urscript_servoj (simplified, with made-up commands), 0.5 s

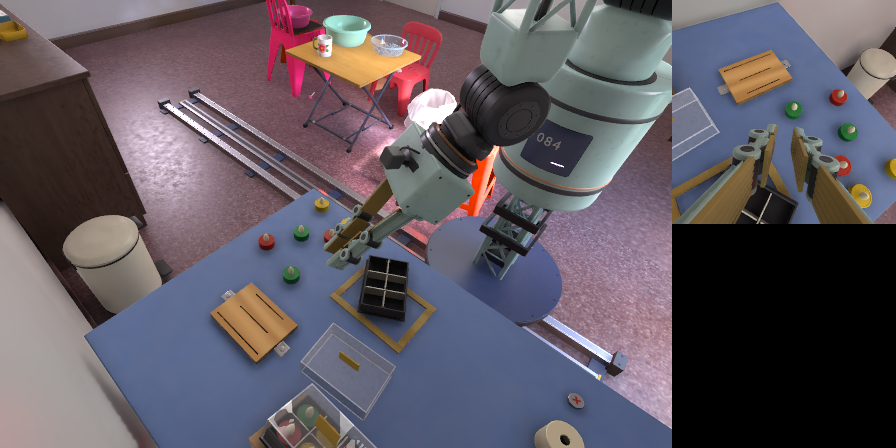R joints 3 49 132 35 -36 0, 736 -152 86, 45 -36 -82, -62 -79 1, 22. Torso joints 156. Camera 1066 104 588, -54 -44 -72, -68 73 6
servoj([0.0542, 0.8613, 2.3031, 0.6074, -0.6290, 0.0048])
rq_move(223)
set_torso([0.156])

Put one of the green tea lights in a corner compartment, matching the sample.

servoj([0.2387, 0.8701, 2.2381, 0.1125, -0.5855, -0.0080])
